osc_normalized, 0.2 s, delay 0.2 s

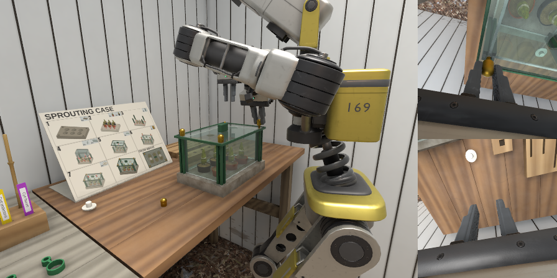R 350 -431 1062, 0 0 -100, 94 -34 0, 29. L 182 -218 997, -12 -33 -94, 94 -34 0, 18. Base. Camera 86 687 1156, 31 -92 -25, -95 -31 -2

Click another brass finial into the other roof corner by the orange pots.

[0.000, 0.000, 0.000, 0.000, 0.000, 0.000, 0.48, 0.000, 0.000, -0.015, 0.000, 0.000, 0.000, 0.83, 0.000, 0.000, 0.000]
